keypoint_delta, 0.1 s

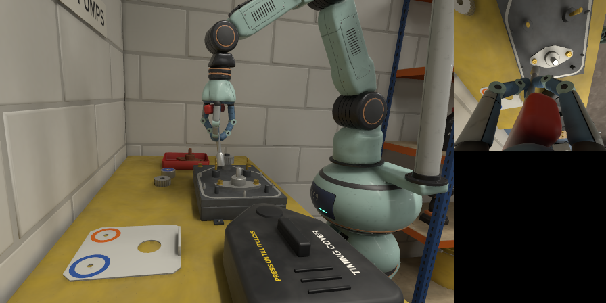R -23 105 696, 0 100 0, 85 0 -53, 5, tips 0 -8 145, 11 6 144, -11 4 145. Base. Camera 1161, 1 21 98, 100 -5 0

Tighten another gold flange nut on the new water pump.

R500504500496500502504500498t502506497i474491482m525498485 B500500500
